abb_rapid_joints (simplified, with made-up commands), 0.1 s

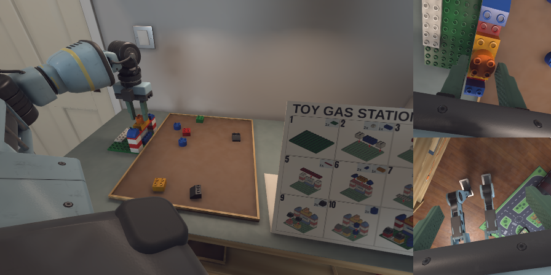R joints 139 39 -79 129 -64 98 -86, 339 -135 178, 0 0 -100, 0 -100 0, 110. L joints 85 100 -47 84 -85 98 29, 343 685 112, 0 0 -100, 68 -74 0, 37. Torso joints 365. Base. Head 53 34. Camera 182 70 424, 50 66 -57, 80 -60 0
T_ROB_R: MoveAbsJ [139.4,39.0,-79.1,129.3,-63.6,97.7,-86.4], v10, fine, tool0;
T_ROB_R: g_MoveTo 110.0;
T_ROB_L: MoveAbsJ [84.9,99.9,-47.3,83.7,-85.2,98.2,28.9], v10, fine, tool0;
T_ROB_L: g_MoveTo 36.7;
Set_torso [364.5];
Set_base [0.0,0.0,0.0];
Set_head [52.9,34.5];

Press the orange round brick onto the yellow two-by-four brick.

T_ROB_L: g_MoveTo 42.2;
